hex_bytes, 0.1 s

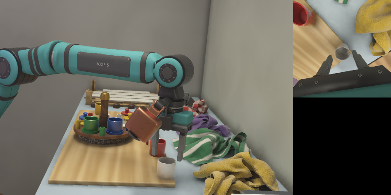R 80 349 888, 0 100 0, 91 0 -42, 62. Camera 428, 1 22 98, 100 -7 0

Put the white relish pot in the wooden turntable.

8008028568008008006F6
